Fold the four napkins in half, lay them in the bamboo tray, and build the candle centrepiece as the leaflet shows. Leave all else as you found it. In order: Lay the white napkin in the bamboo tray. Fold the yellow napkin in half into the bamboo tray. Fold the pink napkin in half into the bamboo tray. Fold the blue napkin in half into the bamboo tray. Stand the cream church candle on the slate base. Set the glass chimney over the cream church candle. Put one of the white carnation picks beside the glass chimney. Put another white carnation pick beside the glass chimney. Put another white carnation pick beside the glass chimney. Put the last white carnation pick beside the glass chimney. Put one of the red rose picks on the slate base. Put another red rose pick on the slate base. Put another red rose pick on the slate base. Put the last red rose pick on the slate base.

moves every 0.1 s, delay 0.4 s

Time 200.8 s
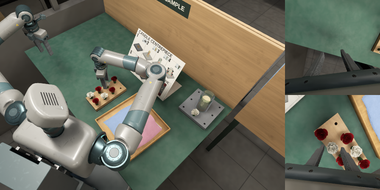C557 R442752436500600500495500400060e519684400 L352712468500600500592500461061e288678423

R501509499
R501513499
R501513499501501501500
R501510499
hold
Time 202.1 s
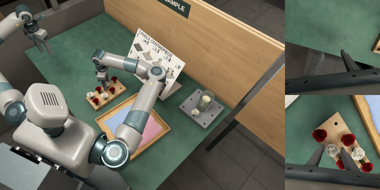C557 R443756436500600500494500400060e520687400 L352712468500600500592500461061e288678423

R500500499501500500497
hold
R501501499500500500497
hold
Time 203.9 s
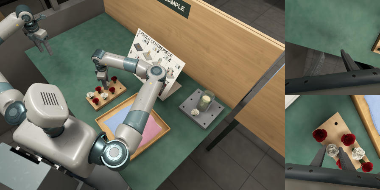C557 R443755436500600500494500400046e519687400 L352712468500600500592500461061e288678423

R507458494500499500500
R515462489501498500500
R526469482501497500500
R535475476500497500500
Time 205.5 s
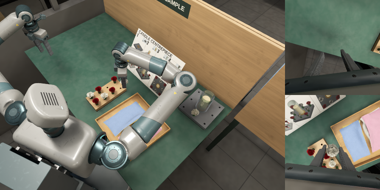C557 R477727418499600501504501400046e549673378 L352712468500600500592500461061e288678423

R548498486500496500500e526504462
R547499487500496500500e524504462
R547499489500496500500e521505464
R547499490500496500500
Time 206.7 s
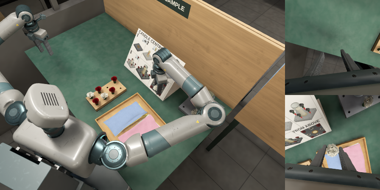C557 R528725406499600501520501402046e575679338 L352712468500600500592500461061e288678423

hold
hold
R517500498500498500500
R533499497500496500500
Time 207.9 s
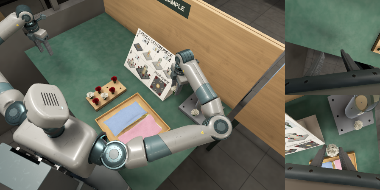C557 R552724405499600500529501404046e579681328 L353712468500600500592500461061e288678423

R542500523501495499500
R543500526501495499500
R543501527500495499500
R542501525500495499500
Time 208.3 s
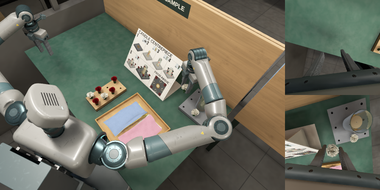C557 R569724409499600500535500407046e579682329 L353712468500600500592500461061e288678423

R541500520501496499500
R541500512501496499500
R545500501
R548501492
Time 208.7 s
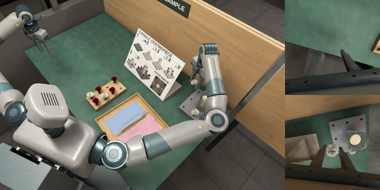C557 R583724418499600500541500409046e576681337 L353712468500600500592500461061e288678423

R547502484501499499500
R542505480
R533515479
R523526481
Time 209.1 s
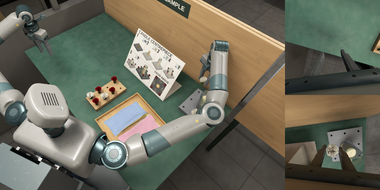C557 R598725420499600500544501410046e574680342 L353712468500600500592500461061e288678423

R514539486
R508546490
R505546494500500499500
R502539497
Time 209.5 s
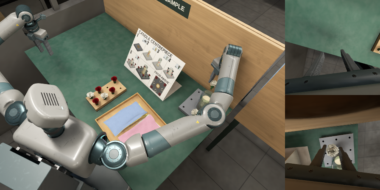C557 R611729414499600501545501411046e575681339 L352712468500600500592500461061e288678423

R500529499e502510498
R499521499
R499513499
hold
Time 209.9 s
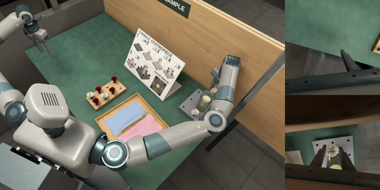C557 R613742412500600500545501411046e577687336 L353712468500600500592500461061e288678423

hold
hold
hold
hold
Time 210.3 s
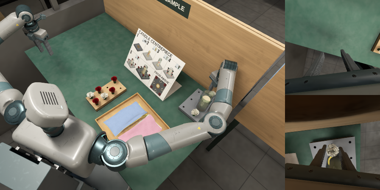C557 R613749412500600500545500411046e578690334 L353712468500600500592500461061e288678423

hold
R499500500
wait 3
R499501500
R499502499
R499504499
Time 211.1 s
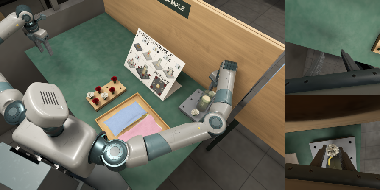C557 R613749412500600501545501411046e578690334 L353712468500600500592500461061e288678423

R500505499
R500507499
R499507499
R499507499
R499507499
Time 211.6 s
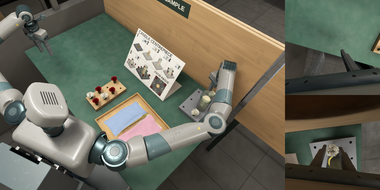C557 R613750412500600501545501411046e578691334 L353712468500600500592500461061e288678423

R499508499
R499508499
R499508499500499500500
R499507499
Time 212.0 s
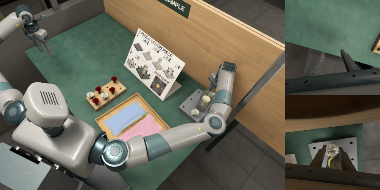C557 R613752412500600501545501411046e578692334 L353712468500600500592500461061e288678423

R499507500
R500506500
R499505500
R499504499
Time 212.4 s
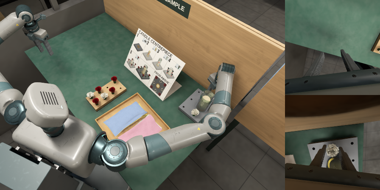C557 R612755412500600500546500411046e578693334 L353712468500600500592500461061e288678423

R499503499
R500500499
hold
hold
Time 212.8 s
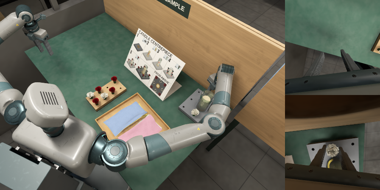C557 R612756412500600500546500411046e578693334 L353712468500600500592500461061e288678423

hold
hold
hold
R499500499500500500514
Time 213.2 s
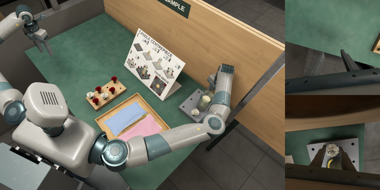C557 R612756412500600500546500411046e578694334 L353712468500600500592500461061e288678423

hold
hold
hold
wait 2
R500492500
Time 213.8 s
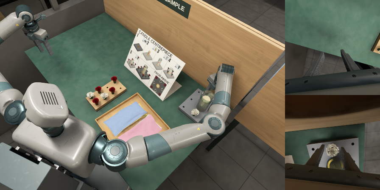C557 R612756412500600500546500411060e578693334 L353712468500600500592500461061e288678423

R500482500
R499468500
R499458499
R499450499
R500446499
R500450499
R497457500499501500500
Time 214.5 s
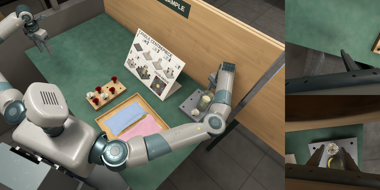C557 R612749412500600500546500411060e578690335 L353712468500600500592500461061e288678423

R484466506499502500500
R468474512499503500500
R454482515500504500500
R447489512500504500500
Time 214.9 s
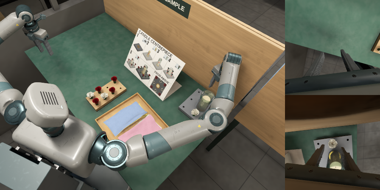C557 R612732412500600501546501411060e576682337 L352712468500600500592500461061e288678423

R444495504500504500500e503494491
R444499496500504501500e504494485
R443502488500504501500e506497479
R442503484500504501500e506502480
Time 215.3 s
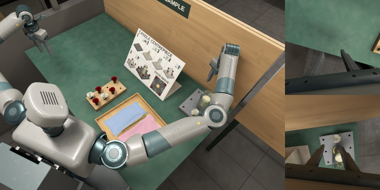C557 R604724415500600500543500410060e575679339 L353712468500600500592500461061e288678423

R441503482500504501500e505502484
R441503483500504501500
R441504486500505502500
R442504490500505502500
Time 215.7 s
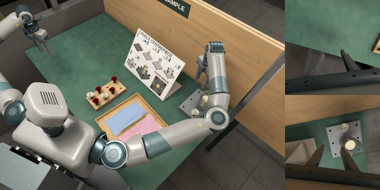C557 R583722415501600500538500408060e577678333 L352712468500600500592500461061e288677423

R442505494500506501500
R442505496500506501500
R441505499499506501500
R442505500499506501500e493497522
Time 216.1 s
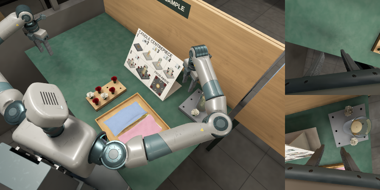C557 R563723410501600500533500406060e578679330 L352712468500600500592500461061e288678423

R441506501499506501500e491496526
R442506502500507501500e490494526
R441506502500507501500
R442506502500507501500
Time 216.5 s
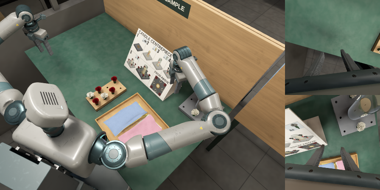C557 R544725409501600500527500404060e576678335 L352712468500600500592500461061e288678423

R442506501500506501500
R442506500500506501500
R442506497500506501500
R442505495500506501500e479492534
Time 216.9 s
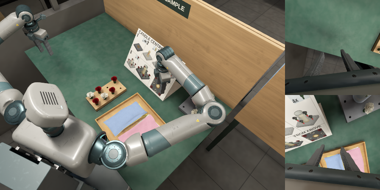C557 R524726410500600499519499402060e572676345 L352712468500600500592500461061e288678423

R441505491500505500500
R440505489500505500500
R439505487500504500500
R440505487500504501500
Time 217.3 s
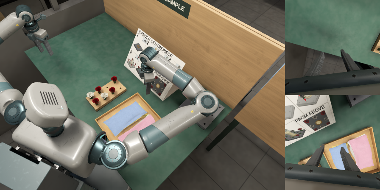C557 R504728410500600499511499401060e566675357 L352712468500600500592500461061e288678423

R441505488500505501500
R443506491500505501500
R446508495500505501500e462493535
R448509501500504501500
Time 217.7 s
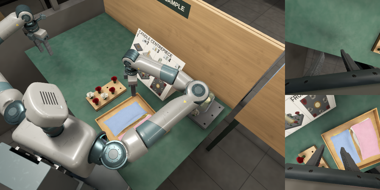C557 R486730407501600499506499400060e559672366 L352712468500600500592500461061e288678423

R448512509501504501500
R448516518501504501500
R450523523
R456528524500503500500
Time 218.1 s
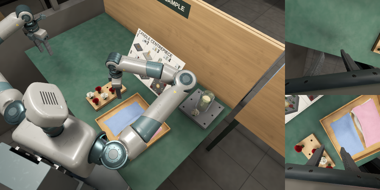C557 R465732404500600499500499400060e544670382 L352712468500600500592500461061e288678423

R469531516
R484531509
R495529502
R500524500501500501500
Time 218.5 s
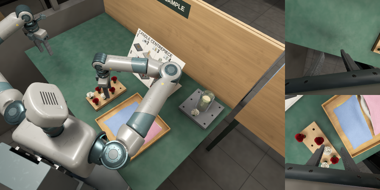C557 R449736409500600500496500400060e532671391 L352712468500600500592500461061e288678423

R501516499
R501508499
hold
hold
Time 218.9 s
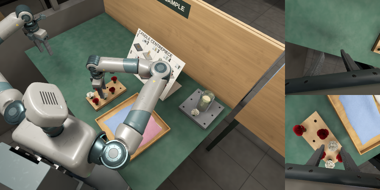C557 R441747414501600499494499400060e524678397 L352712468500600500592500461061e288678423

hold
hold
hold
R501501498
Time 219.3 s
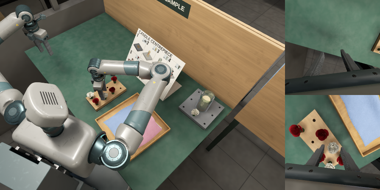C557 R441751414500600500494500400060e524680397 L352712468500600500592500461061e288678423

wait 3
R501506499
R501511498
R501515497
R500515497
R500511498
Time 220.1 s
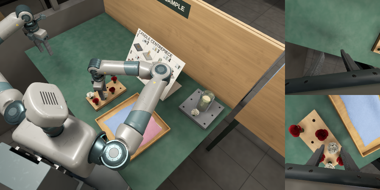C557 R441751414500600500494500400060e524680397 L352712468500600500592500461061e288678423

hold
hold
hold
hold
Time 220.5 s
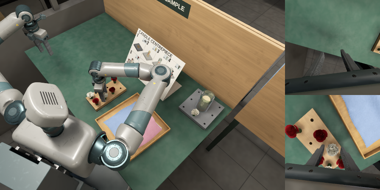C557 R441755413500600500494500400060e525683397 L352712468500600500592500461061e288678423

R501500499501500500497
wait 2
R500501499500500500497
hold
R500501499500500500497
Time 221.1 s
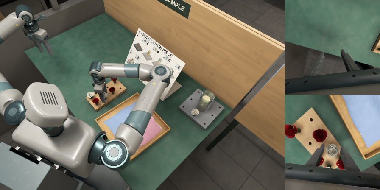C557 R441756413500600500494500400060e525684397 L352712468500600500592500461061e288678423

hold
R500500498500500500497
hold
R500500499500500500497
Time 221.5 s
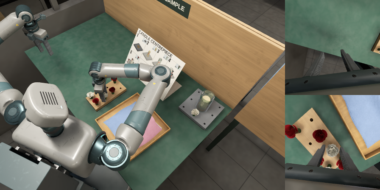C557 R441756413500600500494500400051e525684397 L352712468500600500592500461061e288678423

hold
R501500499500500500497
hold
hold
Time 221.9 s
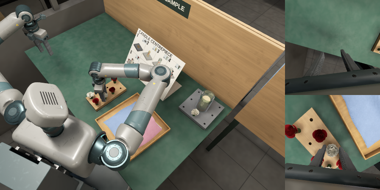C557 R441756413500600500494500400046e524684397 L352712468500600500592500461061e288678423

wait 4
R500495499
R500489499
R500480499
R500472499e499478498
R501463499
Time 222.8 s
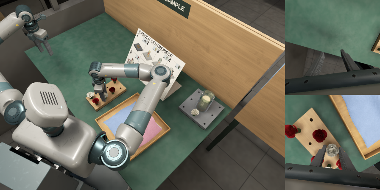C557 R441756413500600500494500400046e524684397 L352712468500600500592500461061e288678423

R502457498
R508457493500499500500
R516462488500498500500
R529470480500497500500
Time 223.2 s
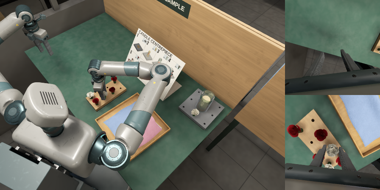C557 R441750413500600500494500400046e524680397 L352712468500600500592500461061e288678423

R538476476500497500500
R543483475500499500500
R543489478500501500500
R544494482500503500500
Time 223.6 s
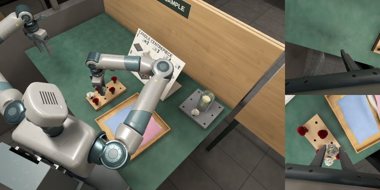C557 R444735411500600500496500400046e529669393 L352712468500600500592500461061e288677423

R545496486499503500500e538499466
R547497488499504499500e537501465
R548497490499504499500e536501463
R550498492500504499500
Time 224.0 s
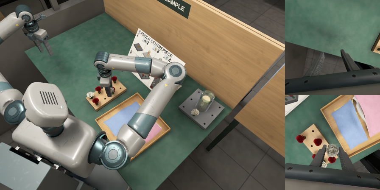C557 R457729404500600501497501400046e539667385 L352712468500600500592500461061e288677423

R552498493500504500500
R553498494500504500500
R552498494500504500500
R552498494500504499500
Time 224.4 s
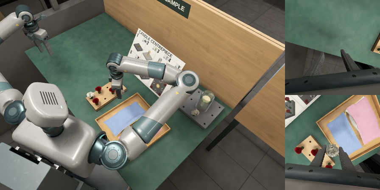C557 R474728400500600500492500400046e555668370 L352712468500600500592500461061e288678423

R552499493500504499500
R551499492500504499500
R551499490500504500500e521505455
R549498488500504500500
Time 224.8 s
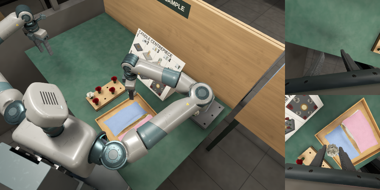C557 R492727398499600500488500401046e567672355 L352712468500600500592500461061e288678423

R549498487500504499500
R548498485500505499500
R545498485500505499500
R532499489
